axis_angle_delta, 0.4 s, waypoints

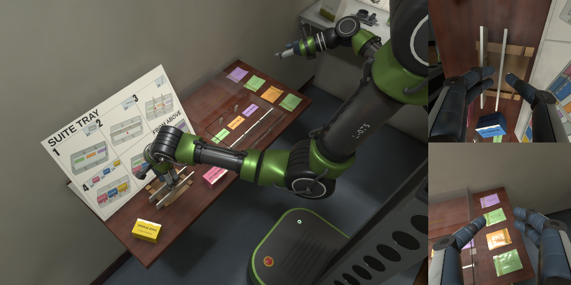R 502 -240 201, 75 -13 -64, -17 -99 0, 44, tips 0 -31 145, 12 30 147, -12 30 147. L 495 379 49, -11 0 -99, 99 1 -11, 17, tips 0 18 146, 12 -16 146, -12 -16 147. Base. Camera 56 664 895, 40 -47 -79, -74 -67 2

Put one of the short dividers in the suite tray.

right position: 0.0 -0.1 0.0; gripper: 4.3; thumb: 0.0 0.0 0.0; index: 0.0 0.0 0.0; middle: 0.0 0.0 0.0
left position: 0.1 -0.1 -1.2; rotation: 0.65 -0.01 -0.76 0.8; gripper: 1.7; thumb: 0.0 0.0 0.0; index: 0.0 0.0 0.0; middle: 0.0 0.0 0.0
base: 0.0 0.0 0.0
